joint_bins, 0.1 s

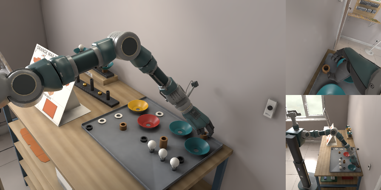R joints -40 108 -63 66 -61 24 -30, 25 -842 69, 12 -42 -90, -97 -26 -1, 45, tips 15 17 124, 23 77 126, 6 77 125, -10 40 66, -21 39 59. Torso joints 788. Base. Camera -663 -176 787, 76 -39 -52, -44 -90 3

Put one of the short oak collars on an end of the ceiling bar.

126 120 138 118 122 134 127 120 128 128 128 128 128 128 128 128 128 128 128 128 128 128 128 128 128 128 128
